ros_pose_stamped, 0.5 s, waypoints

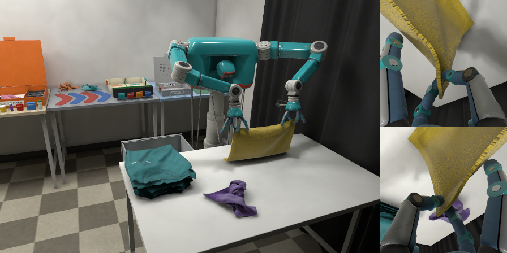R 453 -6 1022, 23 5 -97, 95 21 24, 1, tips 0 -8 120, 75 0 122, 0 6 120, -83 0 119. L 372 368 1023, 22 4 -97, -95 -20 -22, 0, tips 0 6 120, 76 0 122, 0 -6 120, -83 0 119. Base. Camera 1773 -472 1615, -91 15 -39, 15 99 3
right_pose: {position: {x: 0.4533, y: -0.0061, z: 1.0221}, orientation: {x: 0.620, y: 0.775, z: 0.094, w: 0.073}}
right_gripper: {position: 0.0010}
right_thumb: {thumb_x: 0.0000, thumb_y: -0.0082, thumb_z: 0.1200}
right_index: {index_x: 0.0753, index_y: 0.0000, index_z: 0.1217}
right_middle: {middle_x: 0.0000, middle_y: 0.0062, middle_z: 0.1195}
right_ring: {ring_x: -0.0829, ring_y: 0.0000, ring_z: 0.1189}
left_pose: {position: {x: 0.3721, y: 0.3676, z: 1.0227}, orientation: {x: -0.771, y: 0.626, z: -0.073, w: 0.086}}
left_gripper: {position: 0.0000}
left_thumb: {thumb_x: 0.0000, thumb_y: 0.0059, thumb_z: 0.1196}
left_index: {index_x: 0.0757, index_y: 0.0000, index_z: 0.1221}
left_middle: {middle_x: 0.0000, middle_y: -0.0060, middle_z: 0.1199}
left_ring: {ring_x: -0.0831, ring_y: 0.0000, ring_z: 0.1187}
base: {forward: 0.0000, left: 0.0000, turn_left: 0.000}

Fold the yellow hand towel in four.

right_pose: {position: {x: 0.4296, y: -0.0116, z: 1.0587}, orientation: {x: 0.622, y: 0.778, z: 0.072, w: 0.054}}
right_gripper: {position: 0.0000}
right_thumb: {thumb_x: 0.0000, thumb_y: 0.0084, thumb_z: 0.1081}
right_middle: {middle_x: 0.0000, middle_y: -0.0185, middle_z: 0.0996}
right_ring: {ring_x: -0.0852, ring_y: 0.0000, ring_z: 0.1170}
left_pose: {position: {x: 0.3492, y: 0.3626, z: 1.0598}, orientation: {x: -0.774, y: 0.628, z: -0.052, w: 0.063}}
left_thumb: {thumb_x: 0.0000, thumb_y: -0.0093, thumb_z: 0.1084}
left_index: {index_x: 0.0757, index_y: 0.0000, index_z: 0.1222}
left_middle: {middle_x: 0.0000, middle_y: 0.0190, middle_z: 0.0998}
left_ring: {ring_x: -0.0849, ring_y: 0.0000, ring_z: 0.1175}
base: {forward: -0.0001, left: 0.0000, turn_left: 0.000}
